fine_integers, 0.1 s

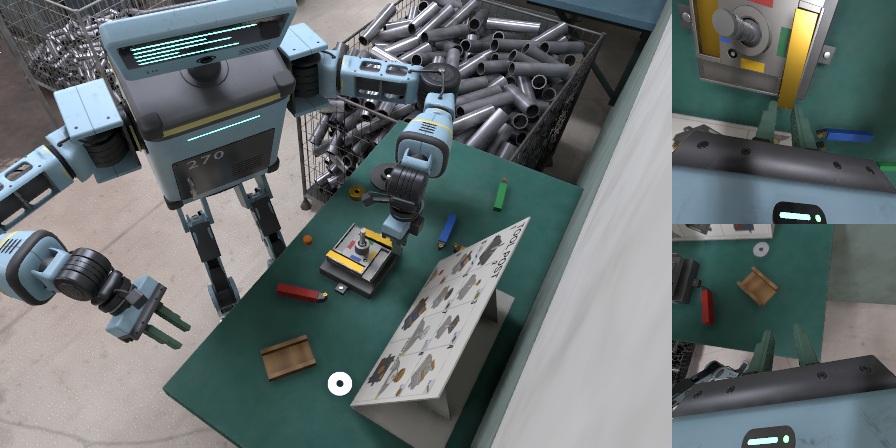R 503 -259 150, 45 47 -76, 72 -70 0, 28. L 489 270 75, 0 0 -100, -46 89 1, 20. Base. Camera 1042 -206 1003, -56 31 -76, 49 87 -1
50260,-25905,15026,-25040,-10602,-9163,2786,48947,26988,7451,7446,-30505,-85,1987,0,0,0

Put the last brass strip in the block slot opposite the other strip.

50250,-25918,14995,-25039,-10603,-9166,2786,48924,26966,7001,7431,-30495,-98,0,-23,5,2
